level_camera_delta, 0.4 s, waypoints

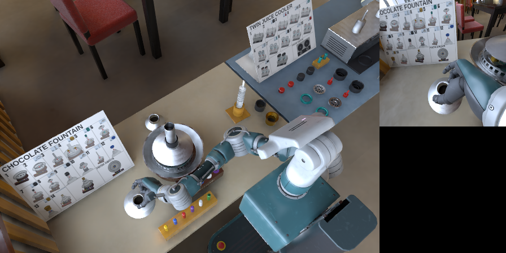R -242 1141 362, -66 71 -26, -36 1 93, 46, tips 15 5 124, 15 88 125, 7 44 74, -10 40 66, -22 39 59. Base. Camera 1222, -3 86 51, 100 3 0

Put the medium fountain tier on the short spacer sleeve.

R501524500501500499501t500501500i500499500m500500500l500500500 B501500500
